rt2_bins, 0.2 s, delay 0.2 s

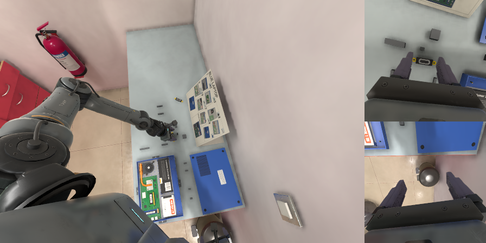R 114 -223 160, 12 4 -99, 87 -49 9, 94. L 363 252 47, 34 -25 -91, -60 -80 0, 56. Base. Head 41 69. Camera 202 36 956, 27 24 -93, 65 -76 0

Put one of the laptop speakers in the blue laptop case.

0 128 128 128 128 128 128 0 128 128 125 127 127 128 103 128 128 128 128 128
